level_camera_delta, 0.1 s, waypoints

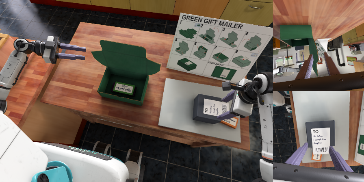R 352 644 175, 0 100 0, 43 0 90, 78. L -304 593 460, 95 31 4, -4 0 100, 40. Base. Camera 1614, -5 92 38, 100 5 0

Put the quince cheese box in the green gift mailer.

R546509484500499499503 L501500500501500500500
